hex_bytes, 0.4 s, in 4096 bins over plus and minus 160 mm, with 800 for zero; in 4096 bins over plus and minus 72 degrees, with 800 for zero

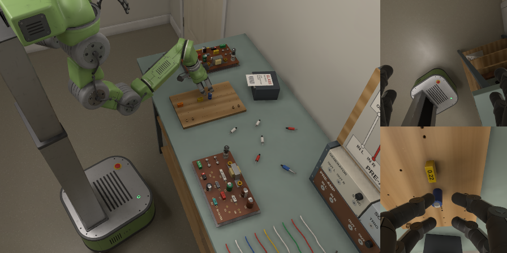R 68 1054 1084, 38 92 8, -24 1 97, 21, tips 18 -18 147, 18 18 147, -18 18 147, -18 -18 147. L -399 935 1538, 0 100 0, 100 0 -2, 126, tips 18 74 147, 18 -74 147, -18 -74 147, -18 74 147. Base. Camera 1124, -1 77 63, 100 1 0

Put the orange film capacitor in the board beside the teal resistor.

C2F71A68A7C7808781D588008008008008008008008008008008008007F17F17F6800800800000800800800800800800800800800800800800800800800
